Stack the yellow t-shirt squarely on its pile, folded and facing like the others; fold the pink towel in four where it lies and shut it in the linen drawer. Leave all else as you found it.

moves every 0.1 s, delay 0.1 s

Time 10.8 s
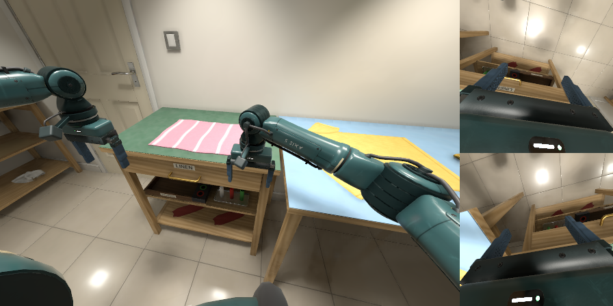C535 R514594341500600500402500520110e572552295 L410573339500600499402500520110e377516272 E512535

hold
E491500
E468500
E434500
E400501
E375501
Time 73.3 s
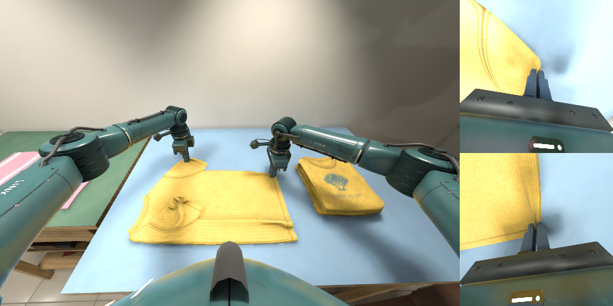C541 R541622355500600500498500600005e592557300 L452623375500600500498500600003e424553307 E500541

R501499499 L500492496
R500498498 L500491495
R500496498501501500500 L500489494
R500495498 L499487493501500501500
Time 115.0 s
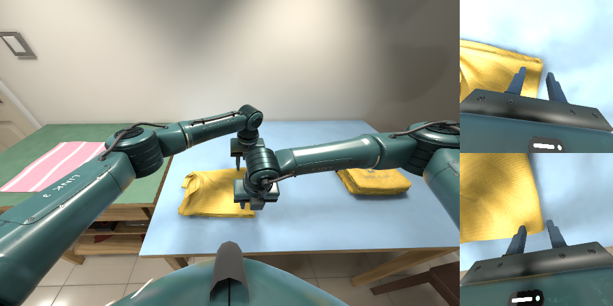C541 R515613315500598517600500502042e590544303 L514613353500600500600500502042e453551309 E500541

R499510500 L497510500
R499509500 L497510500
R499509500 L497509500
R499507500 L498508500
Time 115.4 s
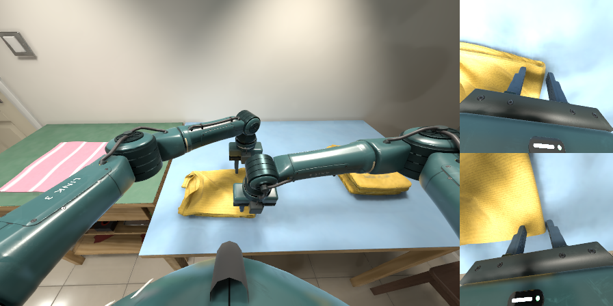C542 R515617315499598517600501502042e589547303 L512617353500600500600500502042e452553308 E500541

R500504500
hold
L500500500
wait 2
R500501500
R500502500 L500501500
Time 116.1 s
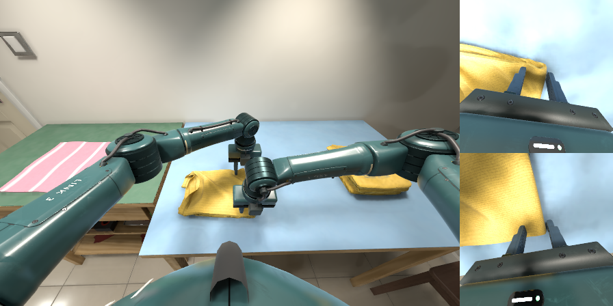C542 R515618315499598517600501502042e589548303 L512619353500600500600500502042e452554308 E500541

R500503500 L500503500
R500503500 L500504500
R500503501 L500504500
R500503501 L500503500
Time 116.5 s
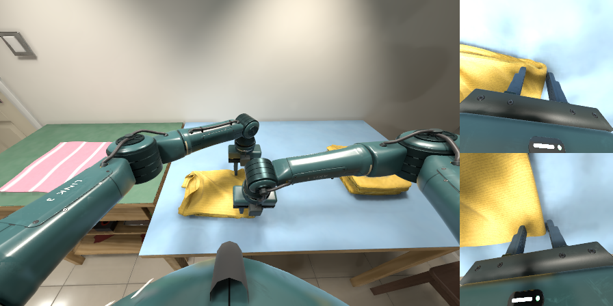C542 R515619315499598517600501502042e589548303 L512620353500600500600500502042e452555308 E500541

R500503500500500500496 L500504500500501500495
R500503500 L500504500
R500503501 L500503500
R500503501 L500502500
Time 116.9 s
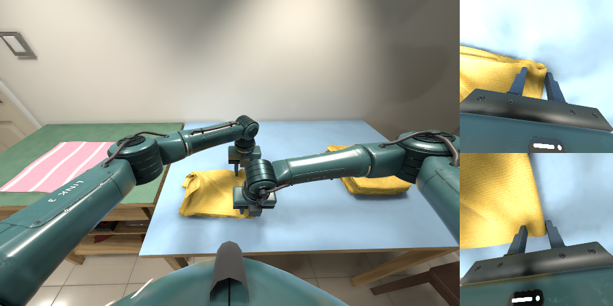C541 R515620315499598517600501502038e589549303 L512621353500600500600500501037e452555308 E500541

R500502501500500500496 L500503500500499500496
hold
R501502501500500499497
hold
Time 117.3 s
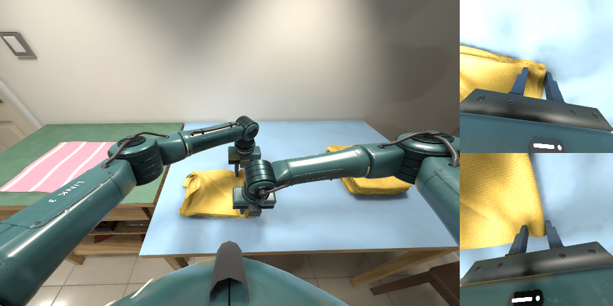C541 R515621315499598517600501502034e589549303 L512621353500600500600500502033e452556308 E500541

R501503500500500500497 L501503500500500499496
hold
hold
hold
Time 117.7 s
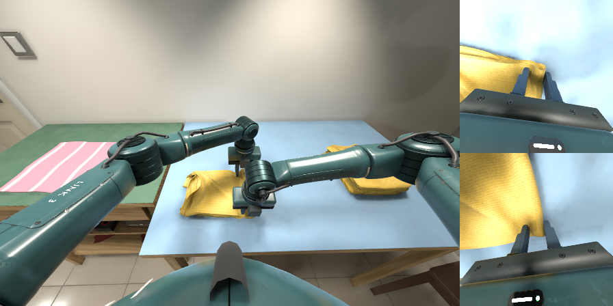C541 R515621315498598518600501502030e589550303 L512621353500600501600500502030e452556308 E500541

R501503501500501499495 L501503500500500500495
hold
R501503500500500499496 L501503500499500500495
hold
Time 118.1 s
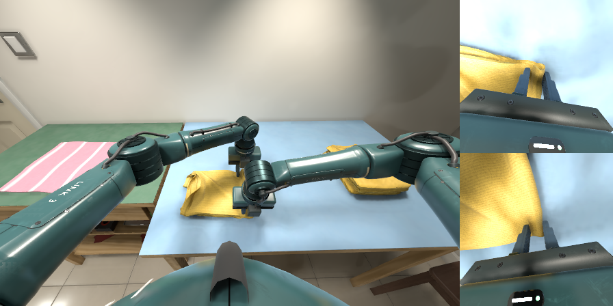C541 R515621315499598518600501501023e589550303 L512621353500600501600500502022e453556308 E500541

R501503500500500499494 L501503500500500499495
hold
R501503500500500500493 L500503501500500499493
hold
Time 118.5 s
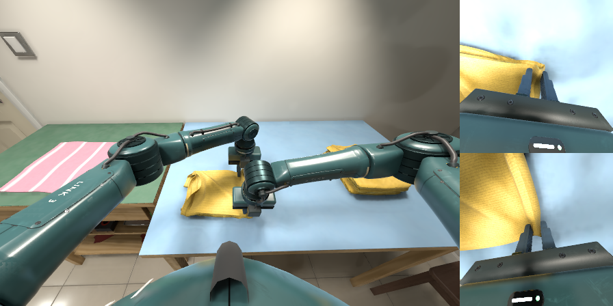C541 R515621315499598518600500501014e589550303 L512621353500600501600500501014e452556308 E500541

R501503501499500500495 L501504500500500500493
L501504500500500500493
L500503500
hold
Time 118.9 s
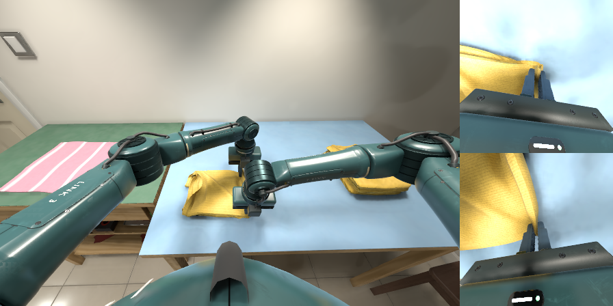C541 R515621315499598518600501501008e589550303 L512621353500600501600500501009e452556308 E500541

L500503501499500500495
hold
L500504500
hold
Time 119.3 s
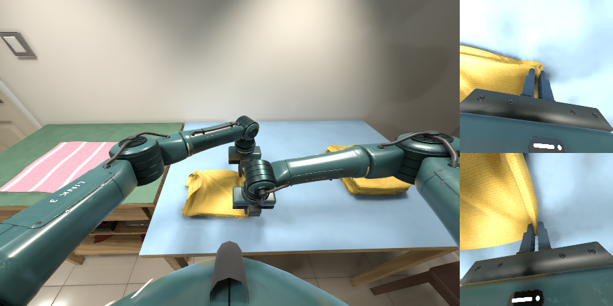C541 R515621315499598518600501501008e589550303 L512621353500600500600500501008e453556308 E500541

hold
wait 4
L500503501
hold
hold
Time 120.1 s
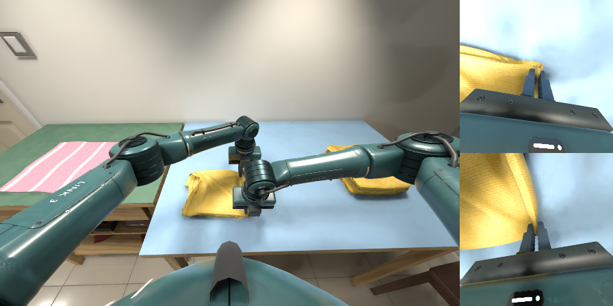C541 R515621315499598518600501501008e589550303 L512621353500600500600500501008e453556308 E500541

hold
R501504501
hold
R501503500
L500504500
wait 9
L499503500
hold
hold
